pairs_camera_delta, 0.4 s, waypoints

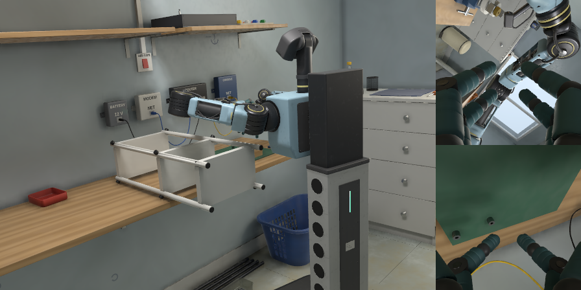R 137 -63 2145, -48 86 14, -60 -22 -77, 112, tips 19 -92 115, 19 92 115, -19 18 131, -19 -18 131. L 177 -158 1950, 74 3 67, -31 -88 37, 26, tips 19 21 131, 19 -21 131, -19 -21 131, -19 21 131. Base. Camera 1346, -8 -97 -23

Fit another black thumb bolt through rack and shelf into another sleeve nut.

R: position x=-6 y=+3 z=+95 rotation rx=+18.2 ry=+14.4 rz=-15.3 thumb thumb_x=+0 thumb_y=+0 thumb_z=+0 index index_x=+0 index_y=-1 index_z=+1 middle middle_x=+0 middle_y=+0 middle_z=+0 ring ring_x=+0 ring_y=+0 ring_z=+0 | L: position x=-1 y=+38 z=+35 rotation rx=-20.3 ry=-24.7 rz=-4.9 grip=-1 thumb thumb_x=+0 thumb_y=+0 thumb_z=+0 index index_x=+0 index_y=+0 index_z=+0 middle middle_x=+0 middle_y=-1 middle_z=+0 ring ring_x=+0 ring_y=+0 ring_z=+0 | base forward=+0 left=+0 turn_left=+0.0
